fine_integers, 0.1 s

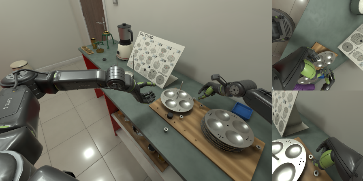R 671 -165 66, 1 41 -91, 100 -1 0, 16, tips 15 25 124, 15 68 125, 7 43 74, -10 40 66, -21 39 60. L 517 96 164, 70 -69 -17, 12 -12 99, 35, tips 15 -22 124, 21 -72 125, 4 -72 125, -12 -72 122, -27 -75 109. Base. Camera 102 28 544, 68 25 -69, 34 -94 0
67084,-16521,6579,-20032,-19813,-4303,1617,1496,2473,12416,1529,6842,12511,664,4337,7432,-1007,4014,6619,-2140,3945,5977,51712,9617,16401,16435,6797,5815,3498,1494,-2205,12405,2136,-7195,12495,363,-7210,12535,-1242,-7216,12167,-2734,-7467,10944,0,0,0

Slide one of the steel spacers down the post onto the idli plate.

67010,-16291,6258,-20025,-19817,-4298,1618,1508,2499,12419,1481,6786,12512,650,4319,7371,-1043,4003,6560,-2118,3947,5986,51711,9624,16394,16435,6794,5813,3491,1506,-2181,12408,2133,-7201,12493,367,-7216,12531,-1239,-7222,12163,-2730,-7485,10943,-7,-4,2
